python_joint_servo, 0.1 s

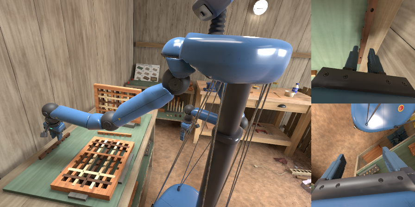R joints -9 -42 138 0 -96 8, 185 -200 800, 0 0 -100, 0 100 0, 94. L joints 30 46 53 15 -85 -91, 683 495 905, 34 -10 -93, 83 49 26, 27. Torso joints 659. Base. Camera -227 745 1472, 56 -73 -38, -78 -62 6
right.servo_j([-0.150, -0.730, 2.401, 0.000, -1.669, 0.147])
right.gripper.move(0.094)
left.servo_j([0.519, 0.804, 0.932, 0.259, -1.476, -1.583])
left.gripper.move(0.027)
torso.move(0.659)
base.move(0.000, 0.000, 0.000)

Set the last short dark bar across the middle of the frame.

right.servo_j([-0.152, -0.729, 2.401, 0.000, -1.670, 0.149])
left.servo_j([0.521, 0.815, 0.877, 0.261, -1.433, -1.596])
